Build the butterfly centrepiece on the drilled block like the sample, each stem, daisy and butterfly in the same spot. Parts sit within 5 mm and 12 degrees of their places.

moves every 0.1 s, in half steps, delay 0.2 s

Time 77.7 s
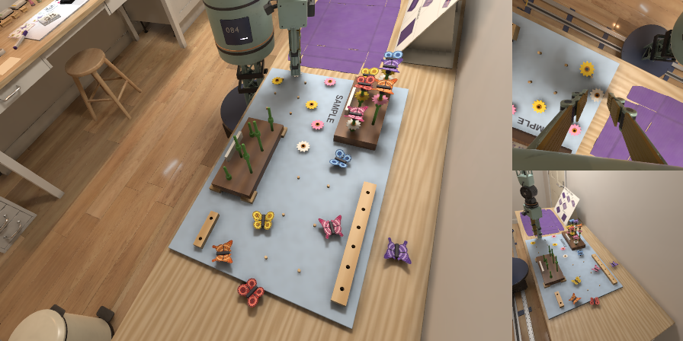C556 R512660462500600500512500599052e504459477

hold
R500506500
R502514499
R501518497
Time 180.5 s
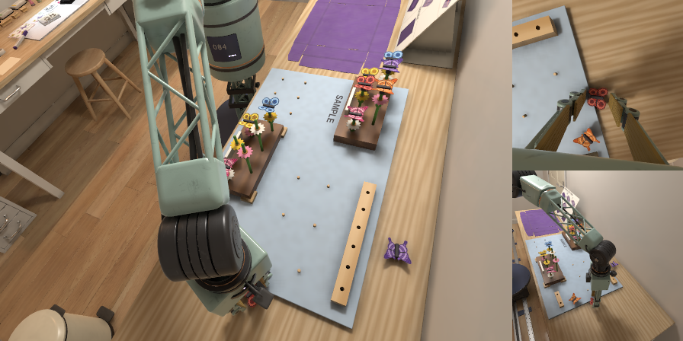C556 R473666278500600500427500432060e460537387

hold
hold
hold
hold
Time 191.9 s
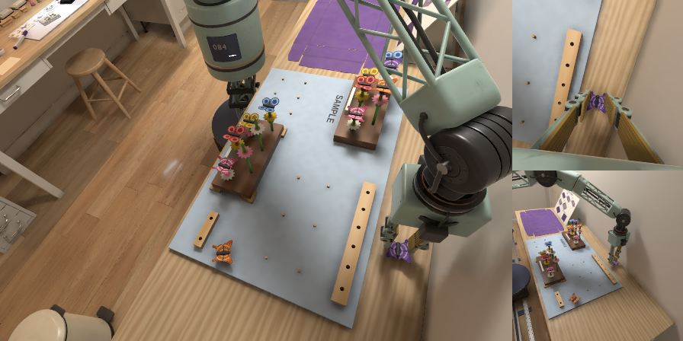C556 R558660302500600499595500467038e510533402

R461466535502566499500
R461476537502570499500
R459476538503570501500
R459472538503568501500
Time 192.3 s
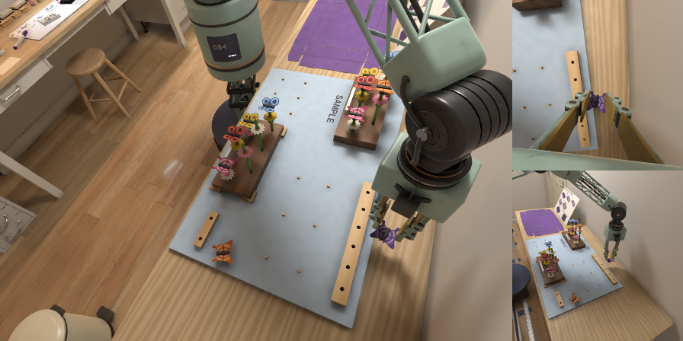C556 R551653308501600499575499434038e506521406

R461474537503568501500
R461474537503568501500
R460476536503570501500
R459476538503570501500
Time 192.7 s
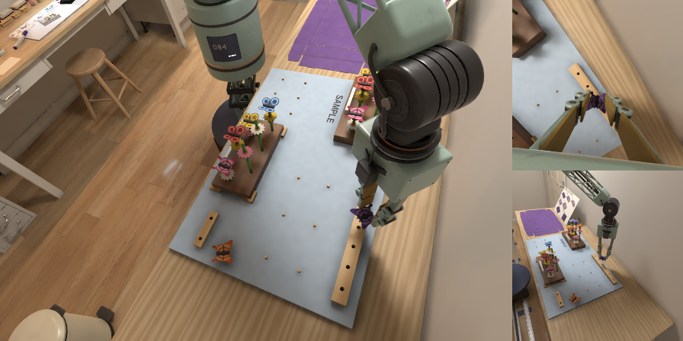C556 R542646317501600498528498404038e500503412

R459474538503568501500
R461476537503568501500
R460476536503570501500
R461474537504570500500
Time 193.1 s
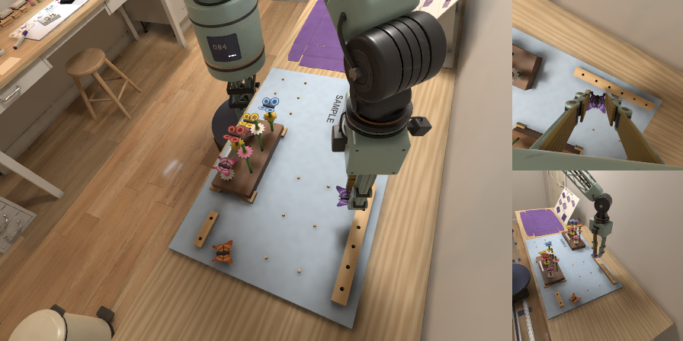C556 R533642325501600498477498403038e495492418

R461474537504568500500
R460476536503568501500
R458476537504570503500
R459476538503570501500
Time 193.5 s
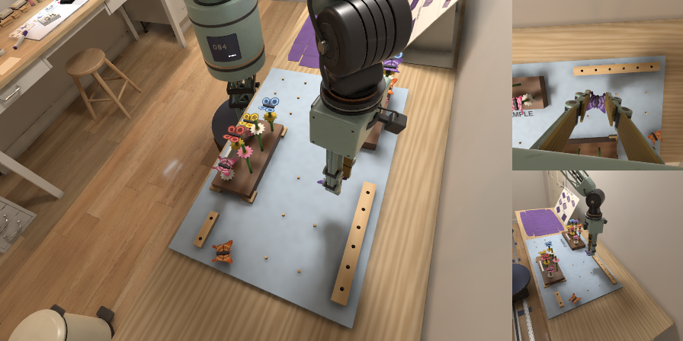C556 R526637331501600498438499422038e491485422

R461476537503568501500
R461474537503568501500
R460474536503570501500
R458476537503570501500
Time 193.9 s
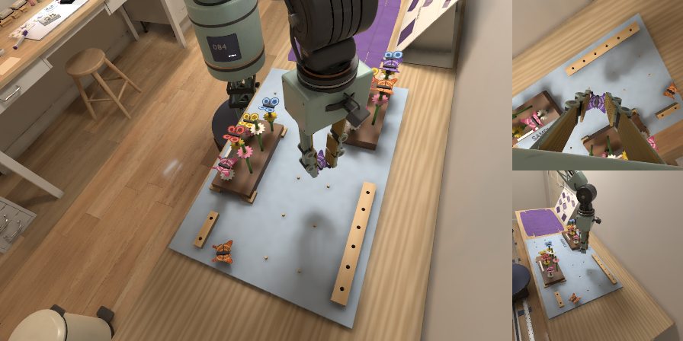C556 R516631340501600498405500468038e484474429

R461476537503568501500
R461476537503568501500
R461476537503568501500
R458474537503570501500
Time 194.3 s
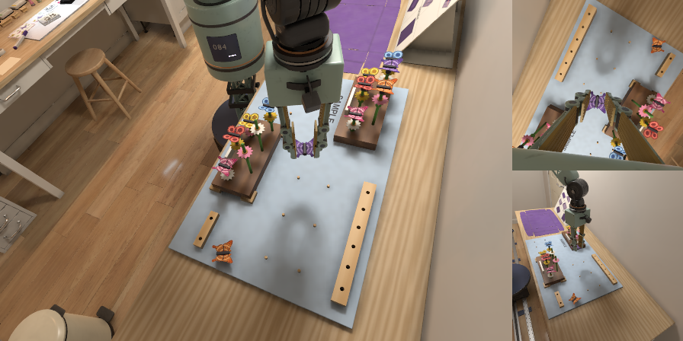C556 R508626348500600498402501518038e479466436

R461476537503570501500
R461476537503570501500
R461476537503568501500
R460476536502568499500
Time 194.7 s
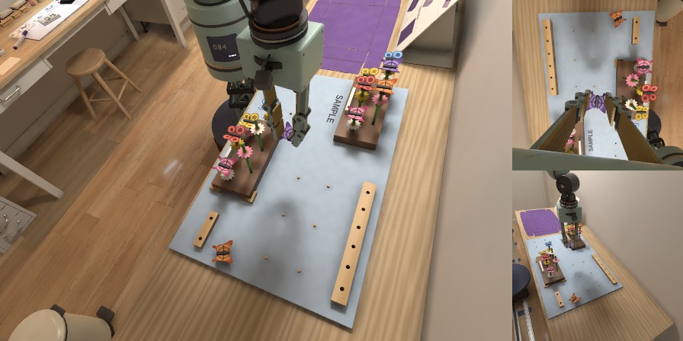C556 R499621356500600498423501564038e473459442

R458476537502568499500
R459476538503568501500
R461476537503570501500
R461476537503570501500
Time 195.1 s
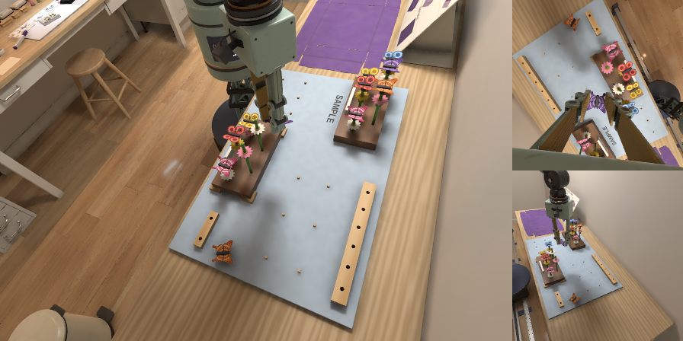C556 R490616364501600498464502593038e468452450

R459482538503568501500
R461498537503568501500
R463516534503566501500
R470528526503552501500
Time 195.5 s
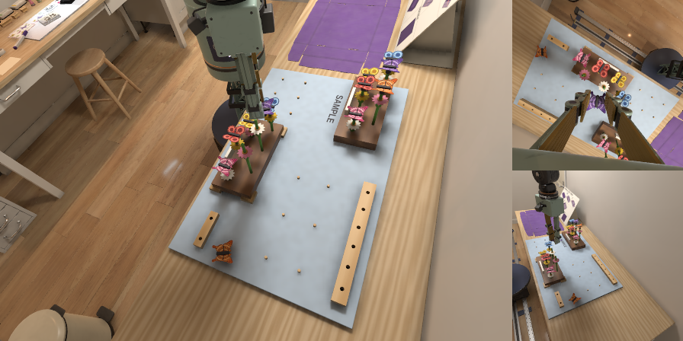C556 R482613372500600498513502599038e463447456

R481534516503532501500
R490530507501516502500
R497520504
R501508502
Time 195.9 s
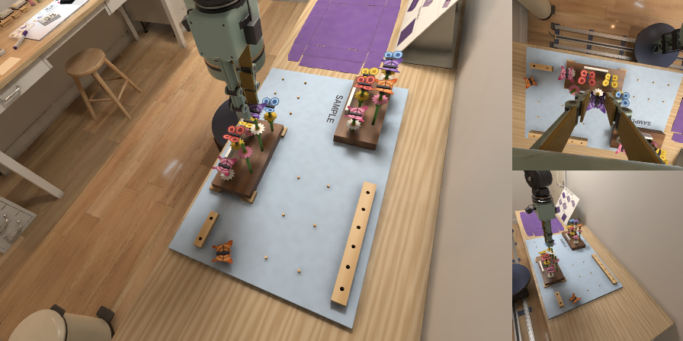C556 R477619375500600499540501592038e461448455

hold
hold
hold
hold
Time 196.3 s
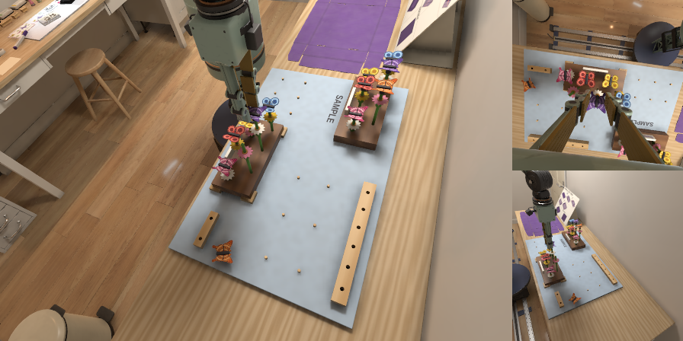C556 R478620376500600499540501592038e462449454

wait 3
R501504502
R501506502
R501510502
R500510500
R500510500
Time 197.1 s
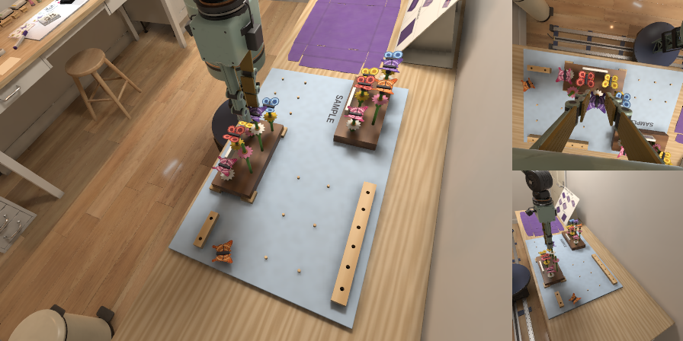C556 R478621376500600499540501592038e462449453

R500508500
R500508500
R500510500
R500510500
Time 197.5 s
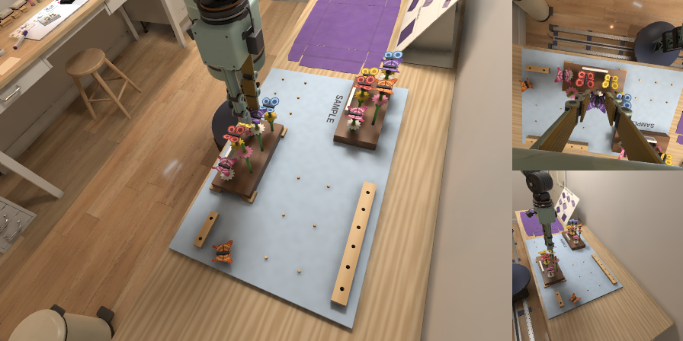C556 R478623376500600499540501592038e462450452

R500508500
R500500500
hold
hold
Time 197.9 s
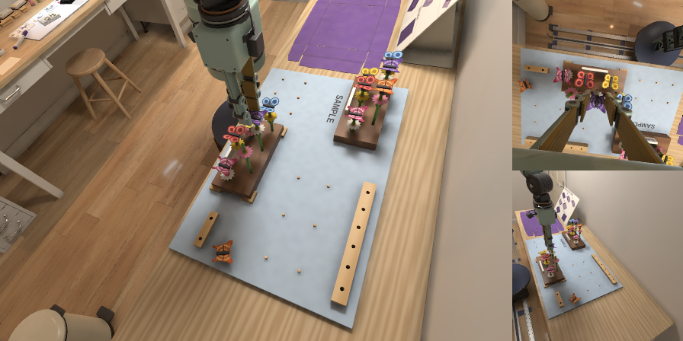C556 R478624376500600499540501592038e462450452

hold
hold
hold
R499500498500500500516
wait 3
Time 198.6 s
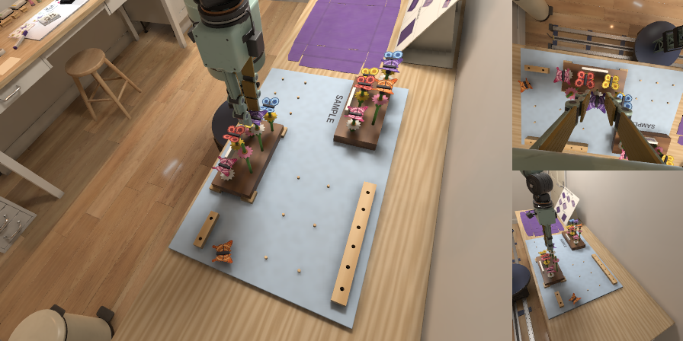C556 R478624376500600499540501592046e462450452

R500496500
R500482500
R498466496
R496448487500498500500
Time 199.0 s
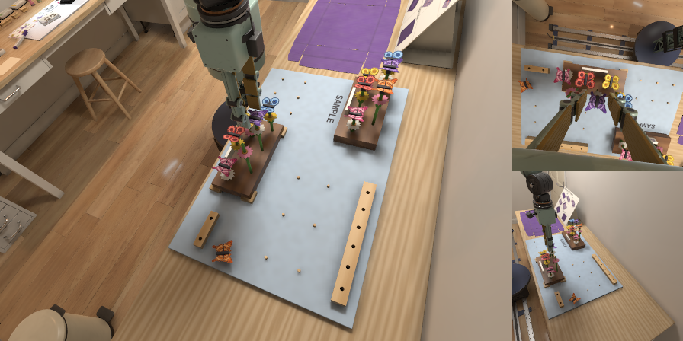C556 R478624376500600499540501592054e462450452

R489448470502494499500
R480466447502490499500
R473496424502488499500
R468526404500484500500
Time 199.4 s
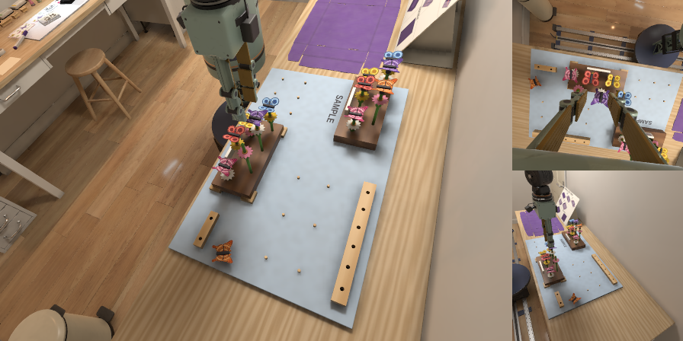C556 R475613370500600499536501593054e460448455

R463544393500482500500
R460552388498480501500
R460556388496480502500
R462560392496482500500
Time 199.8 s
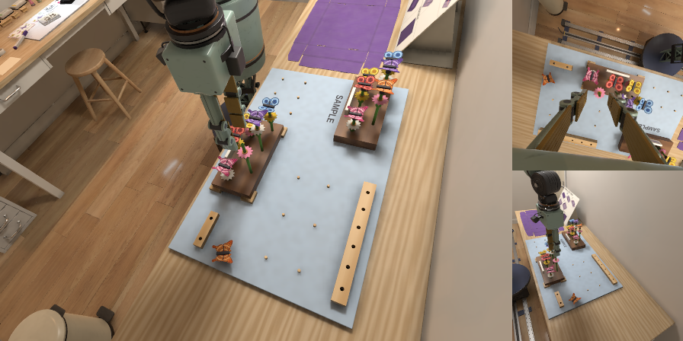C556 R468620349501600502524498597054e457460438

R463568393496482500500
R463572393494482501500
R464572395494482501500
R464572395494482501500
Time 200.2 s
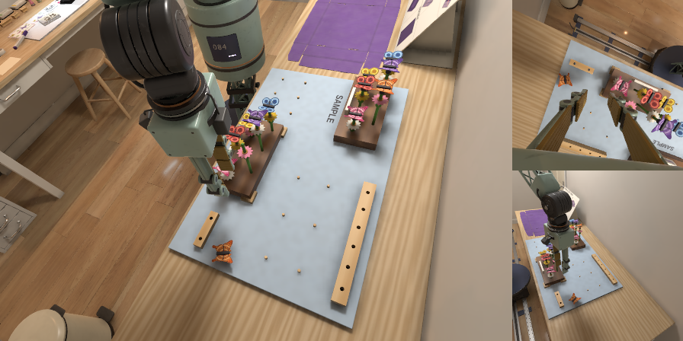C556 R461633327501600502511498599054e453478419

R465570399494484501500
R468568409494484501500
R475560427494488501500
R484552454494492501500
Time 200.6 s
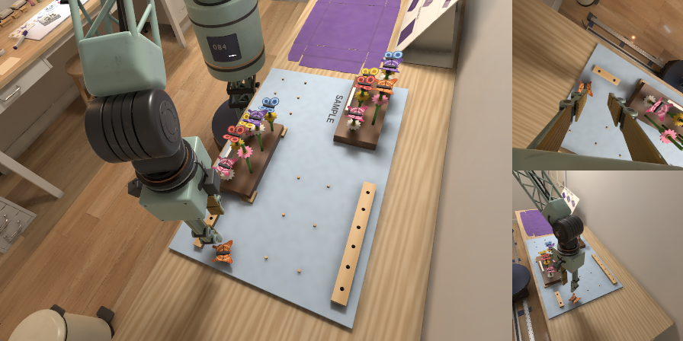C556 R454647306501600503499497600054e449499403

R492542479
R497528495
R499518498
hold
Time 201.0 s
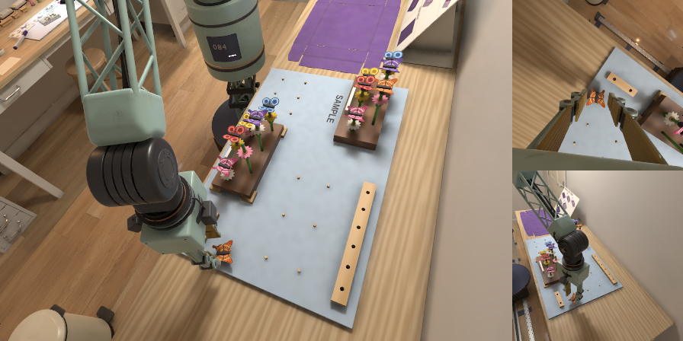C556 R452655300500600502495498600054e448507399

hold
hold
hold
hold
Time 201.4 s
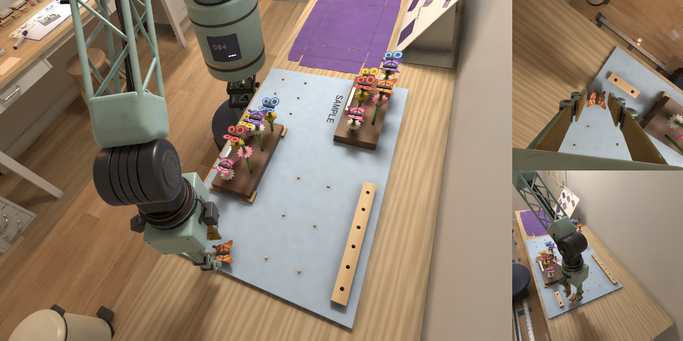C556 R452656300500600500495500600054e448507399

R500506500
R500514500
R500520500
R500518500
R499516503
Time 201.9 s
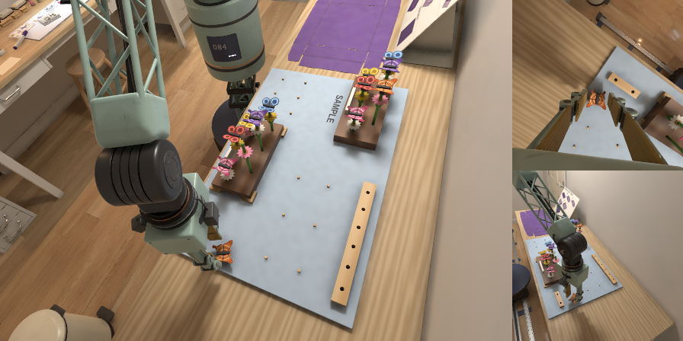C556 R452658300500600500495500600054e448508398

R499516503
R500512500
R500506500
R500502500
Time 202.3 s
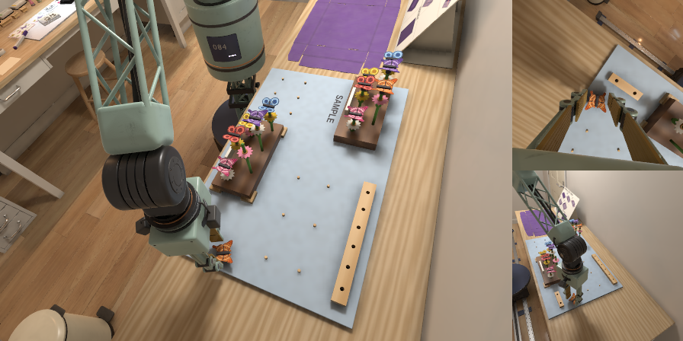C556 R452662300500600500495500600054e448510397

R500500500500500500482
hold
hold
hold
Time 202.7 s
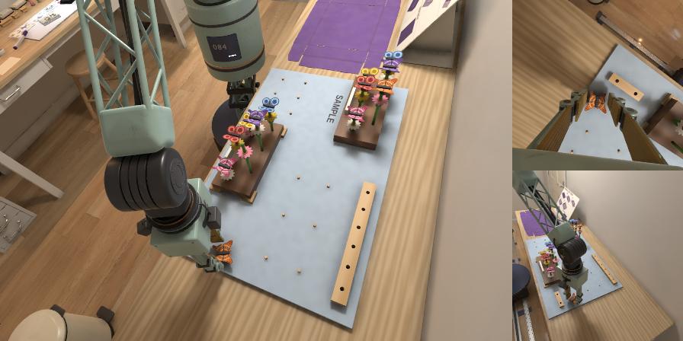C556 R452662300500600500495500600054e448510397

hold
hold
hold
hold
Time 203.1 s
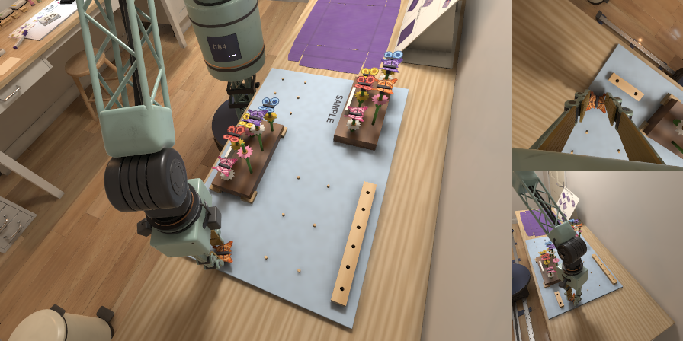C556 R452662300500600500495500600039e448510397

R500488500500500500497
R501472502
R505450515500504500500
R510438533500508500500
R518426558500512500500
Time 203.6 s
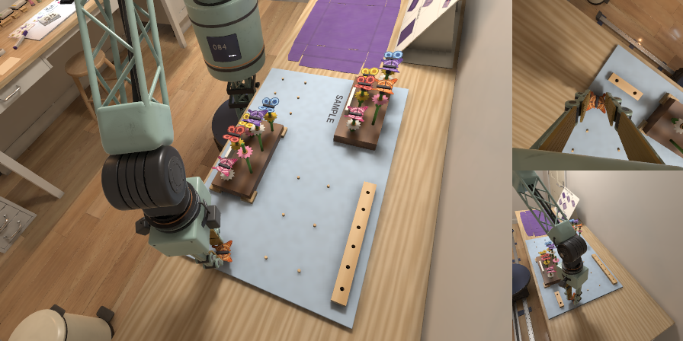C556 R452658301500600500496500600038e448506399

R525420577502516499500
R528418589502520499500
R529418590503522501500
R529418590504522500500
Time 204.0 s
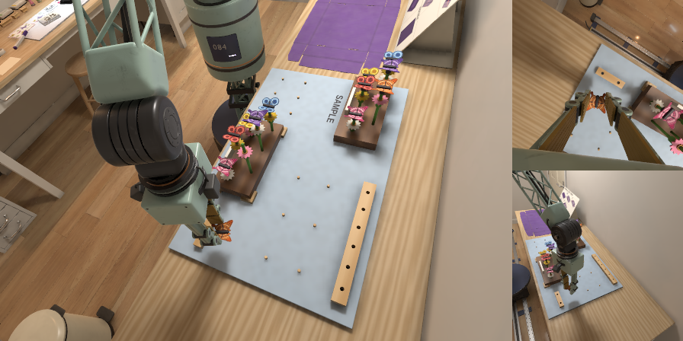C556 R456643313501600498506502600038e451486412

R529418590506520499500
R529416590506520499500
R531418590506520499500
R528430584506520499500
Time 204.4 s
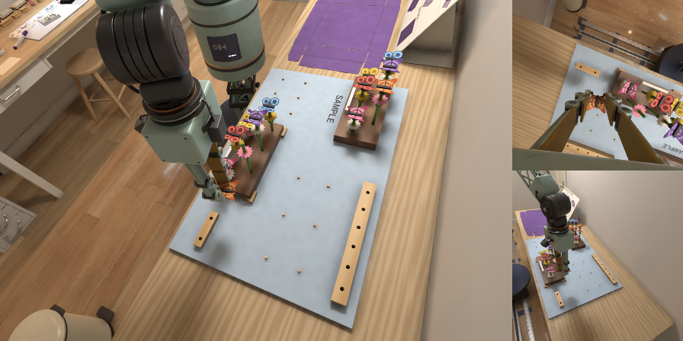C556 R461626332500600497521502598038e454467430

R523446578506518499500
R523480569506516499500
R522510563504514500500
R515532544504510500500
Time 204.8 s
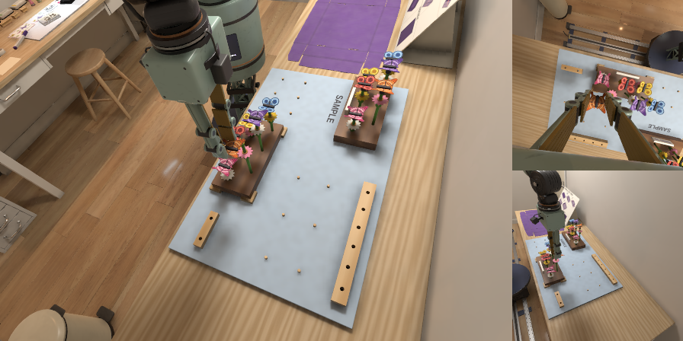C556 R466614347500600498533502594038e455457442

R508534525
R504526507504502498500
R501518502
R500508500
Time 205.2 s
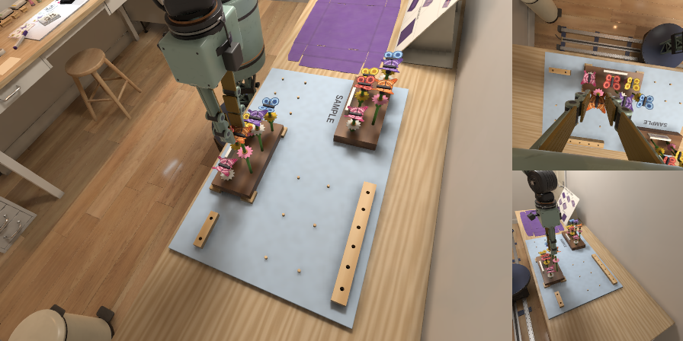C556 R470619357500600499540501592038e457455444

hold
hold
hold
hold
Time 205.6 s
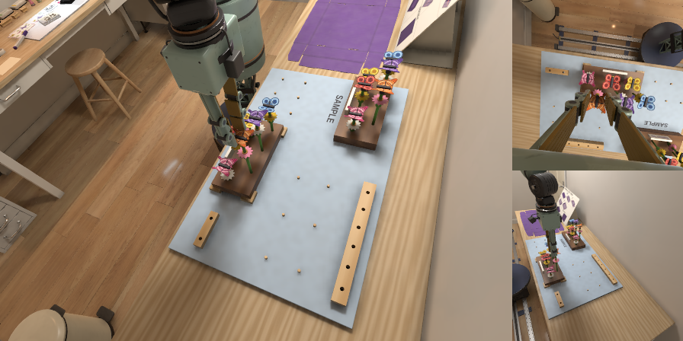C556 R470620357501600500540500592038e457455443

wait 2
R500502500
R499504503
R499506503
R500508500
R500510500
R500510500
